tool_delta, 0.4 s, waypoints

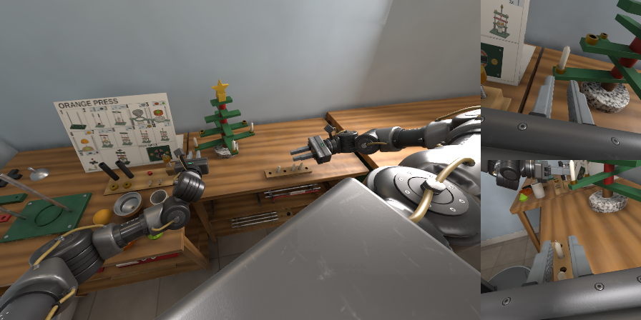R 223 489 438, -96 26 -11, -12 0 99, 23. L -187 482 439, -16 31 94, 99 0 17, 20. Camera 593, 0 76 65, 100 0 0

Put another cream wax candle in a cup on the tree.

R475489459506507499500 L500500500
